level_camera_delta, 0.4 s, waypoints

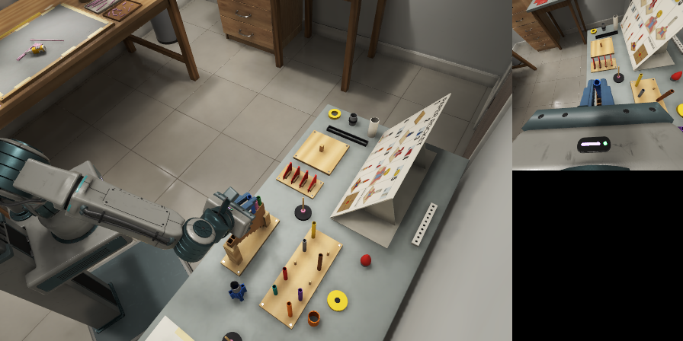R -101 757 444, 41 56 72, 81 14 -57, 11. Base. Camera 1785, -9 81 57, 99 11 0

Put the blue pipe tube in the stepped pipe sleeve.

R498510506500500500496 B500500500
